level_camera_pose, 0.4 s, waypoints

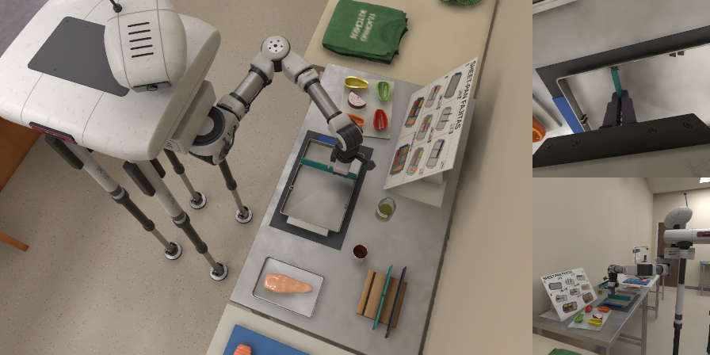R 156 1313 651, 0 100 0, -36 0 -93, 4. Base. Camera 1361, -7 90 44, 100 8 0
R539828413500600500464500407004 B500500500

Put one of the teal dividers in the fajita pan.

R539831413500600499463499407000
